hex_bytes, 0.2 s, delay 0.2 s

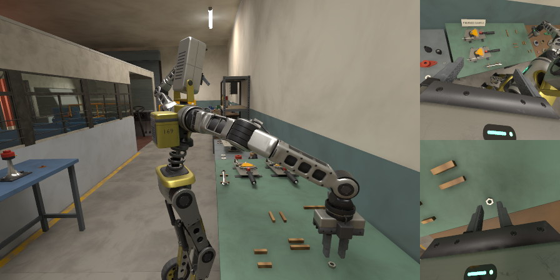R 342 446 492, 0 100 0, 99 0 -11, 30. L -38 -78 1369, 59 70 -40, -45 -14 -88, 110. Base. Camera 495, -1 22 98, 100 2 0

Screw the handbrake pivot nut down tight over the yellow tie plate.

7F97FD894800800800BA4800800800800800800000800800800
